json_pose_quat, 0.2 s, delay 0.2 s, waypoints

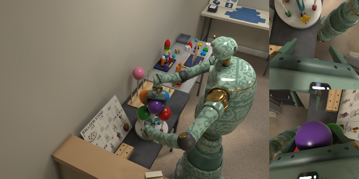R 412 150 284, -6 36 -93, 98 20 2, 110. L 363 305 142, -9 -48 -87, -98 18 0, 110. Base. Camera 161 1460 1497, 23 -75 -62, -95 -32 4
{"right": {"position": [0.412, 0.150, 0.284], "rotation": [0.139, -0.621, -0.761, -0.124], "gripper": 0.110}, "left": {"position": [0.363, 0.305, 0.142], "rotation": [0.197, 0.618, -0.744, 0.161], "gripper": 0.110}, "base": [0.000, 0.000, 0.000]}

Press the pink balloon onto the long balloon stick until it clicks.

{"right": {"position": [0.411, 0.147, 0.291], "rotation": [0.138, -0.623, -0.760, -0.123]}, "left": {"position": [0.363, 0.304, 0.143], "rotation": [0.198, 0.619, -0.742, 0.165]}}
